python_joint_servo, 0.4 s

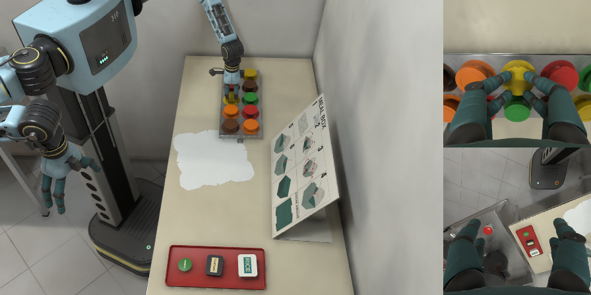R joints 85 114 -72 139 101 -97 -64, 266 -396 372, 0 0 -100, 0 100 0, 112, tips 19 -66 131, 19 66 131, -19 66 131, -19 -66 131. L joints 35 78 -79 105 65 -52 -33, 330 390 56, 0 1 -100, -40 92 1, 17, tips 18 17 131, 19 -16 131, -19 -16 131, -19 18 131. Torso joints 896. Base. Camera 814 -712 1134, -28 58 -76, 90 44 0
right.servo_j([1.483, 1.989, -1.263, 2.420, 1.765, -1.694, -1.122])
right.gripper.move(0.112)
right.move_thumb(0.019, -0.066, 0.131)
right.move_index(0.019, 0.066, 0.131)
right.move_middle(-0.019, 0.066, 0.131)
right.move_ring(-0.019, -0.066, 0.131)
left.servo_j([0.616, 1.369, -1.380, 1.826, 1.132, -0.913, -0.570])
left.gripper.move(0.017)
left.move_thumb(0.018, 0.017, 0.131)
left.move_index(0.019, -0.016, 0.131)
left.move_middle(-0.019, -0.016, 0.131)
left.move_ring(-0.019, 0.018, 0.131)
torso.move(0.896)
base.move(0.000, 0.000, 0.000)

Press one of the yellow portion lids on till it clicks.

right.servo_j([1.484, 1.975, -1.255, 2.415, 1.769, -1.703, -1.112])
left.servo_j([0.604, 1.350, -1.390, 1.799, 1.128, -0.890, -0.574])
left.move_thumb(0.019, 0.015, 0.133)
left.move_index(0.019, -0.019, 0.133)
left.move_middle(-0.019, -0.019, 0.132)
left.move_ring(-0.019, 0.011, 0.131)
torso.move(0.894)
